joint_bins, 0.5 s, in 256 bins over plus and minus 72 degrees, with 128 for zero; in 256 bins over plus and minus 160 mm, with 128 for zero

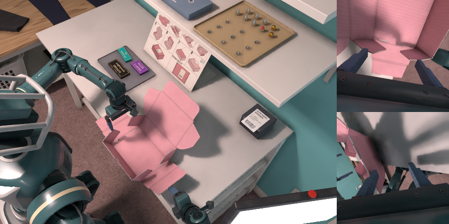R joints 56 85 -75 99 136 -63 1, 392 -327 855, 9 75 -66, -9 -65 -75, 70. L joints 90 27 -86 106 91 -94 -11, 414 62 917, 0 0 -100, -100 -1 0, 110. Torso joints 331. Base. Camera 138 -610 1965, 36 45 -81, 79 -62 0

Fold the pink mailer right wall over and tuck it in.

128 128 128 128 128 128 128 162 123 129 125 127 123 132 126 224 128 128 128 128
